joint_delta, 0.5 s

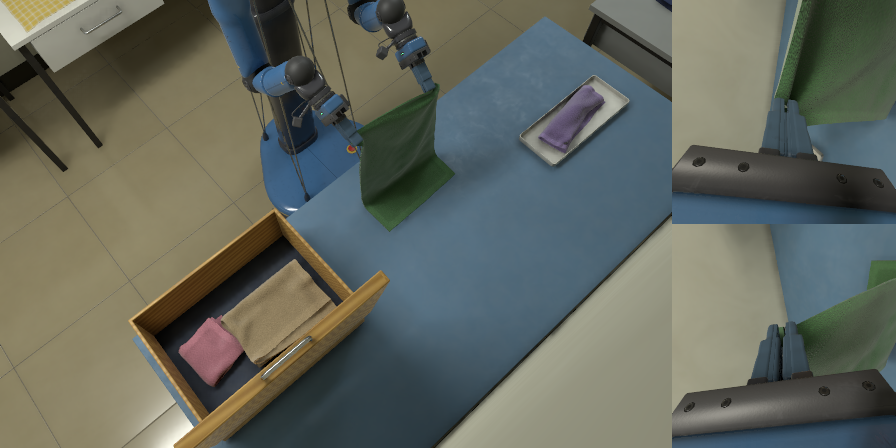R joints -3 2 138 2 -81 -89, 551 -186 1188, 85 8 -53, -53 -1 -85, 7. L joints -22 4 134 -11 -80 103, 551 70 1188, 85 -14 -51, -52 0 -85, 3. Torso joints 786. Base. Camera 1214 -689 2425, -37 23 -90, 64 77 -7

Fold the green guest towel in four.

R491420524486503519499 L478428522494491531497 B500500500
